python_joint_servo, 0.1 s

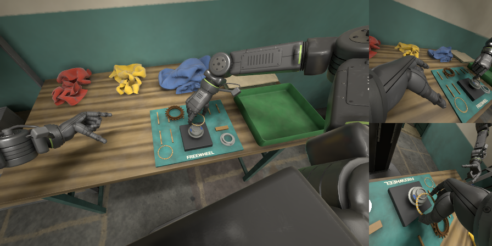R joints 103 60 -123 105 131 -55 -84, 428 -209 95, 3 1 -100, -29 96 0, 37, tips 12 4 104, 12 72 105, 5 37 60, -8 34 54, -18 33 49. L joints 101 58 -128 114 14 9 134, 472 90 151, -24 -81 -54, -96 29 -1, 61, tips 13 11 103, 13 -89 104, 5 -37 63, -8 -33 56, -18 -33 50. Torso joints 702. Base. Head -23 54. Camera 120 -28 562, 53 -23 -81, -39 -92 0
right.servo_j([1.791, 1.044, -2.142, 1.833, 2.285, -0.955, -1.473])
right.gripper.move(0.037)
right.move_thumb(0.012, 0.004, 0.104)
right.move_index(0.012, 0.072, 0.105)
right.move_middle(0.005, 0.037, 0.060)
right.move_ring(-0.008, 0.034, 0.054)
right.move_little(-0.018, 0.033, 0.049)
left.servo_j([1.761, 1.012, -2.236, 1.984, 0.237, 0.156, 2.340])
left.gripper.move(0.061)
left.move_thumb(0.013, 0.011, 0.103)
left.move_index(0.013, -0.089, 0.104)
left.move_middle(0.005, -0.037, 0.063)
left.move_ring(-0.008, -0.033, 0.056)
left.move_little(-0.018, -0.033, 0.050)
torso.move(0.702)
base.move(0.000, 0.000, 0.000)
head.move(-0.399, 0.949)

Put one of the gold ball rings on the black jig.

right.servo_j([1.798, 1.060, -2.156, 1.923, 2.248, -0.922, -1.405])
right.gripper.move(0.034)
right.move_thumb(0.012, 0.006, 0.105)
right.move_index(0.013, 0.070, 0.105)
right.move_little(-0.018, 0.034, 0.049)
left.servo_j([1.761, 1.012, -2.235, 1.983, 0.237, 0.155, 2.340])
left.move_thumb(0.013, 0.010, 0.103)
left.move_ring(-0.009, -0.033, 0.056)
